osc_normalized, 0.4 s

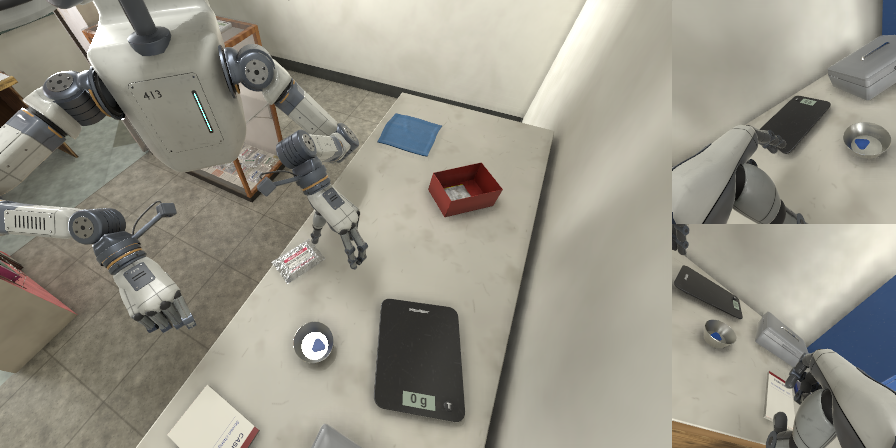R 500 -53 982, 34 10 -94, 79 51 34, 19, tips 17 23 106, 17 71 108, 6 44 74, -10 40 66, -21 39 60. L 436 253 978, 24 -11 -97, -79 -61 -12, 96, tips 15 9 124, 24 -102 125, 6 -103 125, -10 -40 66, -22 -39 60. Camera 762 184 1533, -57 13 -81, 27 96 -4

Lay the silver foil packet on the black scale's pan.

[0.000, 0.000, 0.000, 0.000, 0.000, 0.000, 0.61, 0.000, 0.000, 0.000, 0.000, 0.000, 0.000, 0.000, 0.000, 0.000, 0.000, 0.000, 0.000, 0.000, 0.000, 0.000, 0.035, -0.345, 0.080, 0.118, -0.013, -0.245, -1.00, 0.000, 0.000, 0.000, 0.000, 0.000, 0.000, 0.000, 0.000, 0.000, 0.000, 0.000, 0.000, 0.000, 0.000, 0.000]
